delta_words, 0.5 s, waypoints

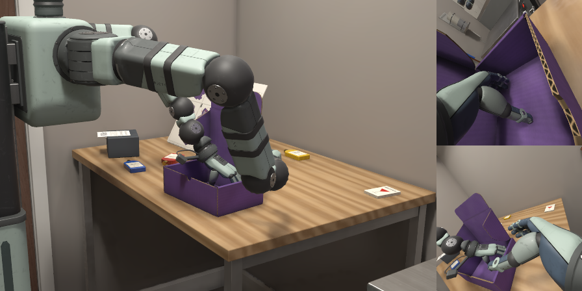R 84 374 1336, -60 17 78, 79 1 61, 75, tips 13 -4 104, 17 83 105, 3 83 105, -11 83 102. L 21 532 1497, 4 100 3, -93 3 36, 77, tips 17 4 105, 18 -90 104, 5 -82 106, -11 -90 102. Base. Camera 1307, 0 25 97, 100 -1 0

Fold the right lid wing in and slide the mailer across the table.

R right 1 down 1 away 1 tipaway 0 open 1t500500500i500500500m500500500r500500500 L right 64 down 7 away 34 cw 2 open 3t492500499i500500500m497490499 B500500500
